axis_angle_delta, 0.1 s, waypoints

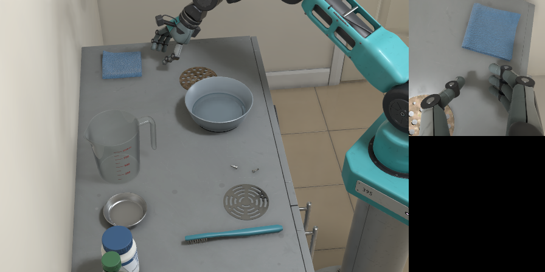R 91 -705 47, 41 -41 -82, -47 -86 19, 35, tips 0 -26 122, 19 24 123, 0 24 123, -19 24 123. Camera 1166 346 1248, -54 -45 -72, -64 77 -1

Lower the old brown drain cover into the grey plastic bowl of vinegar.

position: 1.4 4.6 -0.1; rotation: 0.78 0.10 0.61 0.1; gripper: 3.5; thumb: 0.0 0.0 0.0; index: 0.0 0.0 0.0; middle: 0.0 0.0 0.0; ring: 0.0 0.0 0.0
